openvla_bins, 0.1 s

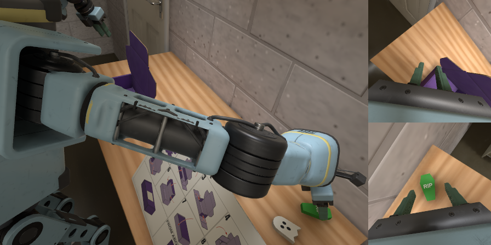R 399 234 687, 36 75 55, -25 65 -72, 74. L -350 -395 1040, 28 44 85, 88 25 -41, 30. Base. Camera 677, 6 -74 -67

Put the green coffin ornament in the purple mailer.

132 136 138 128 128 128 172 128 128 128 128 128 128 69 128 128 128
